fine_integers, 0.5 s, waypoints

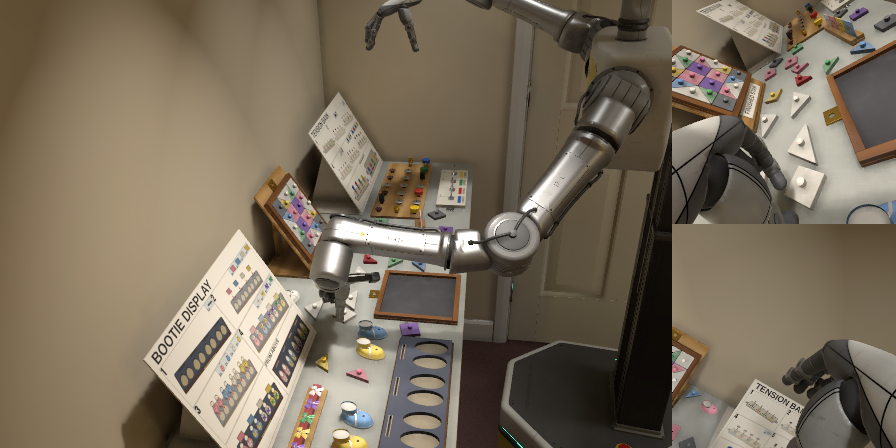R 625 -11 518, 5 0 -100, 100 0 5, 104, tips 9 -10 133, 25 112 135, 7 113 135, -11 113 131. L 618 520 42, 2 -5 -100, -43 90 -6, 11, tips 16 -31 122, 18 -70 124, 7 -47 80, -10 -43 71. Camera 195 1583 880, 32 -82 -47, -94 -33 -6
62460,-1056,51830,21934,21959,582,10370,876,-995,13308,2491,11223,13493,654,11267,13535,-1140,11306,13135,61821,52045,4157,-6852,30532,-902,1125,1648,-3106,12209,1821,-7028,12397,658,-4673,8013,-1028,-4304,7090

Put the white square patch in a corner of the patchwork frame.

62447,-1070,51841,21932,21958,584,10370,877,-993,13309,2491,11221,13493,655,11266,13535,-1140,11305,13136,61702,48755,3876,-6850,30536,-902,1157,1619,-3035,12177,1814,-7033,12400,655,-4669,8019,-1029,-4304,7080
